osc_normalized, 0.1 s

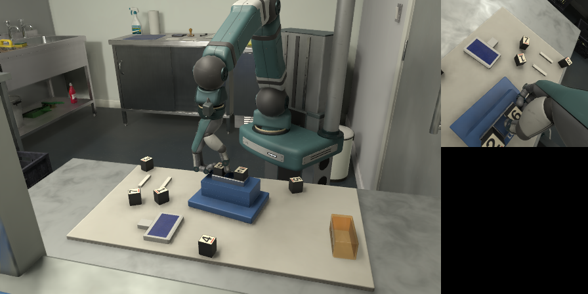R 467 248 917, -30 52 -80, 40 -69 -60, 15, tips 15 38 123, 23 67 95, 5 69 100. Base. Camera 915 849 1321, -54 -73 -41, -80 60 -2

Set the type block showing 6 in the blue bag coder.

[0.000, 0.000, 0.000, 0.000, 0.000, 0.000, 0.54, 0.000, -0.019, 0.006, 0.000, 0.000, 0.000, 0.000, 0.000, 0.000, 0.000, 0.000, 0.000]
